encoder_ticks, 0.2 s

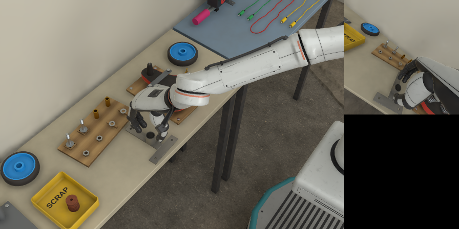R joints -40 18 100 -49 45 52, 596 363 56, -1 0 -100, 100 0 -1, 48, tips 21 32 177, 34 101 178, 9 101 178, -14 57 94, -30 55 84. Torso joints 399. Base. Camera 54 965 1146, 38 -50 -78, -79 -61 0
1593,2252,3180,1493,2565,2644,48,21,32,177,34,101,178,9,101,178,-14,57,94,-30,55,84,399,0,0,2048

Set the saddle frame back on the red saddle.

1593,2254,3182,1491,2561,2648,46,21,35,177,34,99,178,9,99,178,-14,57,94,-30,55,84,399,0,0,2048
